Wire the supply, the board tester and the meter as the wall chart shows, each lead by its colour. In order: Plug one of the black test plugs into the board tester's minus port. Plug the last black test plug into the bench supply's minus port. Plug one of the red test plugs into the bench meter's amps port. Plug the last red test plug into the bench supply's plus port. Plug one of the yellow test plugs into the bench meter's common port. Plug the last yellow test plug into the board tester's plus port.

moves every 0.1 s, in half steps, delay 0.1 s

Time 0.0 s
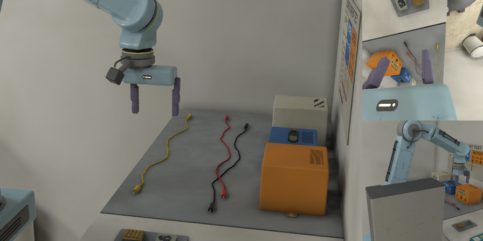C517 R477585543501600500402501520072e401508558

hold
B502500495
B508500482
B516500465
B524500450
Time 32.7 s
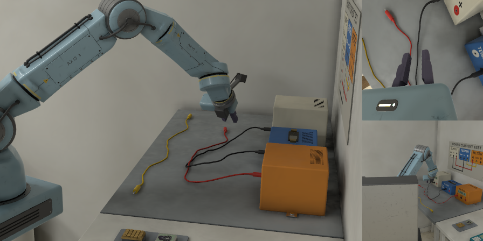C517 R539629677533576556589496454024e464547612

R500524603512452502500
R502534587508460502500
R499544561504470501500
R499542535502482501500
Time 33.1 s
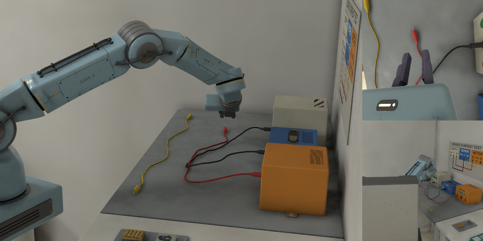C517 R539634699510571569599499487024e473566620

R502524513502492501500
hold
R501500498
hold
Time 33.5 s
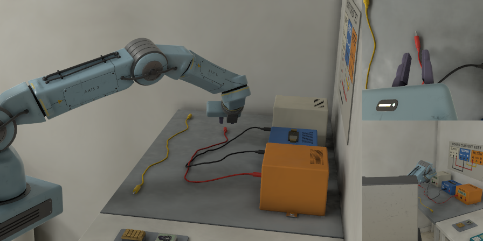C517 R539640704503571571600500496024e476575623

R499506504
R496518518
R493530529499502502500
R493536534
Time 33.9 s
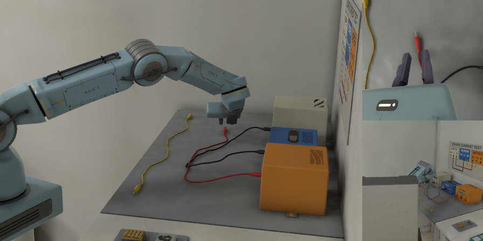C517 R539642705503571571600500496024e475577624

R497532530
R500524521
R500514513
hold
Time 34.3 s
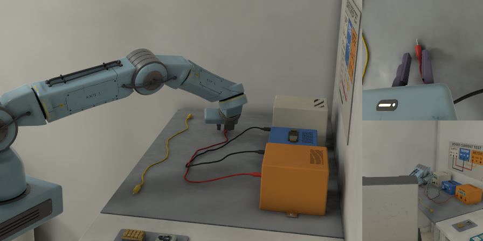C517 R538648712503571570600501495024e475584629

R499502502
R500500500500500500476
R500500500
hold
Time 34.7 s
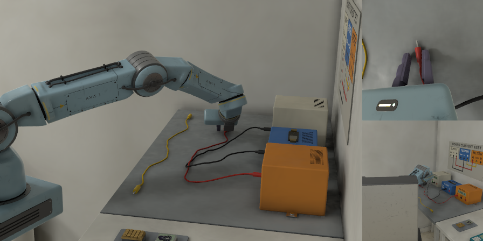C517 R538649712503571571600501495024e475585630

hold
hold
hold
hold
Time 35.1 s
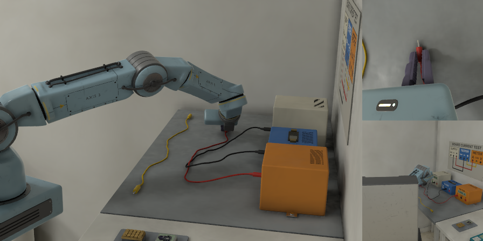C517 R538649712503571571600501495010e475585630

hold
R501478498500508500500
R501456496502518501500
R503448490504534501500
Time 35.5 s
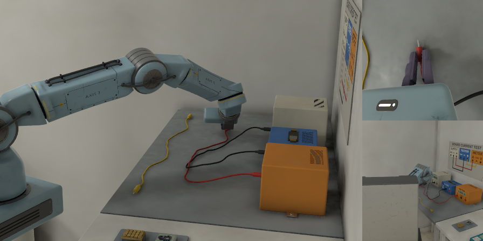C517 R538646712506571571600501491010e475583630

R507456483504546501500
R510462474509552499500
R515468467511552497500e485438470
R519478460511552497500e493454464
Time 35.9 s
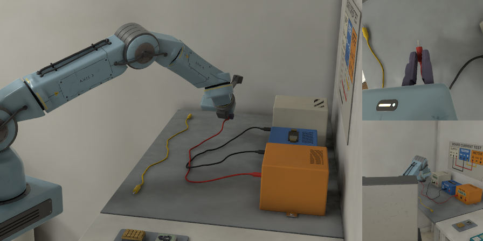C517 R540637708530567568591502458010e470566627

R518484457510554495500
R518490457508554496500
R520494456505554497500
R522496457503554499500
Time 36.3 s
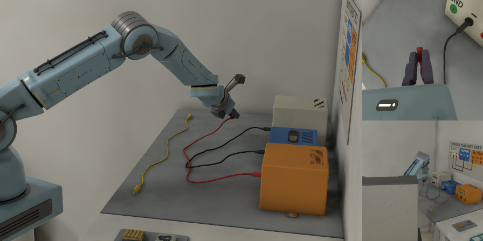C517 R544633699556561555567505426010e469558620

R522498457499554502500
R523500461498548506500e470490549
R521502469499544508500e486504531
R524508470499544510500e496516526
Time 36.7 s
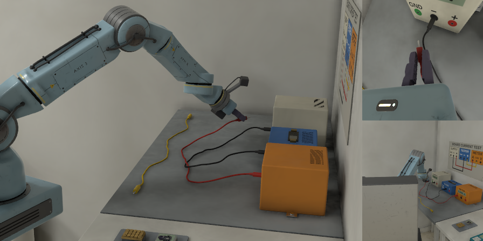C517 R549633690571563531535506407010e464555627

R526514471498548512500
R527520475501550511500
R528524478501548509500
R528526486503542505500
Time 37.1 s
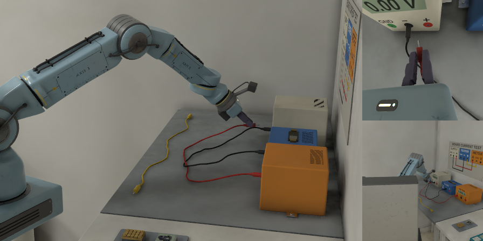C517 R554637684572569505499508400010e465561632

R526526490501530503500
R520520490500516500500
R510510495500506500500
hold
